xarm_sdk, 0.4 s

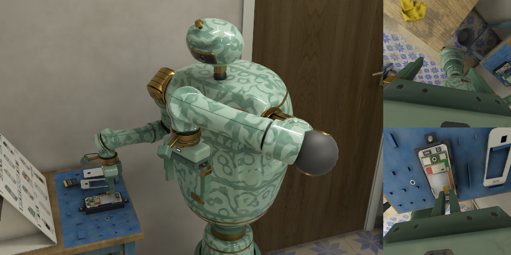R 206 -401 59, -1 0 -100, -44 -90 1, 11. L 368 184 436, 0 0 -100, 0 -100 0, 110. Base. Camera 1017 880 1074, -62 -64 -45, -72 69 -1
right.set_servo_cartesian([206.2, -401.3, 59.3, 179.6, 0.2, -26.2])
right.set_gripper_position(88)
left.set_servo_cartesian([368.0, 183.7, 436.0, 179.9, 0.2, 0.0])
left.set_gripper_position(850)
base.move(0.0, 0.0, 0.0)

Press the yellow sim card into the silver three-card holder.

right.set_servo_cartesian([221.7, -393.5, 51.6, 180.0, 0.1, -26.2])
right.set_gripper_position(67)
left.set_servo_cartesian([367.8, 183.9, 435.9, 179.9, 0.3, 0.1])
